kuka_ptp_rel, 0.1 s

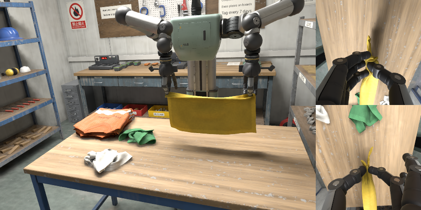R joints 112 21 -112 104 -71 17 -7, 503 -76 1096, 0 0 -100, -100 1 0, 2, tips 0 -13 144, 23 78 145, 0 7 143, -23 78 145. L joints 119 52 -123 107 -75 14 -39, 509 323 1094, 0 -1 -100, 100 -1 0, 2, tips 0 6 142, 23 -4 144, 0 -13 147, -23 -4 144. Torso joints 851. Base. Camera 1663 291 1449, -89 -33 -33, -32 94 -8

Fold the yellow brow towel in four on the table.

R: PTP_REL {A1 -0.84, A2 0.02, A3 -0.34, A4 0.08, A5 0.46, A6 -0.94, A7 0.06}
R: GRIP(0.0)
L: PTP_REL {A1 -0.81, A2 0.14, A3 -0.18, A4 -0.04, A5 0.63, A6 -0.71, A7 -0.08}
L: GRIP(0.0)
